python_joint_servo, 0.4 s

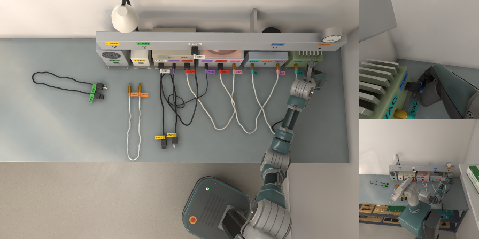R joints -7 32 85 73 -22 -63 92, 14 -841 896, 22 -57 -79, -93 -37 1, 10, tips 16 29 123, 16 63 125, 6 45 63, -10 43 56, -22 42 51. Torso joints 760. Base. Camera 394 -218 2125, 6 -12 -99, -90 -44 0
arm.servo_j([-0.120, 0.561, 1.475, 1.270, -0.377, -1.098, 1.609])
arm.gripper.move(0.010)
arm.move_thumb(0.016, 0.029, 0.123)
arm.move_index(0.016, 0.063, 0.125)
arm.move_middle(0.006, 0.045, 0.063)
arm.move_ring(-0.010, 0.043, 0.056)
arm.move_little(-0.022, 0.042, 0.051)
torso.move(0.760)
base.move(0.000, 0.000, 0.000)

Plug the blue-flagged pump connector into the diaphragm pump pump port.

arm.servo_j([-0.121, 0.562, 1.472, 1.263, -0.380, -1.080, 1.612])
arm.gripper.move(0.000)
arm.move_thumb(0.019, 0.060, 0.110)
arm.move_index(0.021, 0.031, 0.109)
arm.move_ring(-0.010, 0.042, 0.056)
